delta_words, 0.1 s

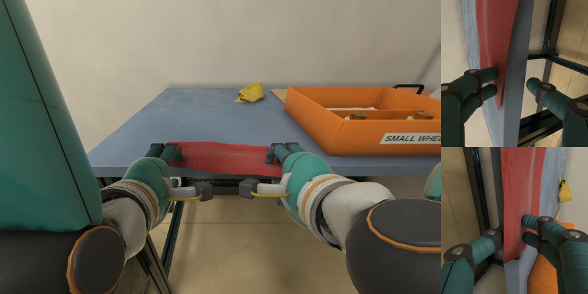R 106 201 241, 1 45 89, -1 -89 45, 11, tips 0 -12 146, 12 16 147, -12 17 147. L -93 210 243, 0 46 89, 1 89 -46, 34, tips 0 23 145, 12 -27 147, -12 -28 147. Base. Head 0 32. Camera 199, 0 53 85, 100 0 0

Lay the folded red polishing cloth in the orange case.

R up 2 close 11t500505500i500493499m500494500 L up 3 near 2 close 9t500495500i500505500m500506499 B500500500 E501500
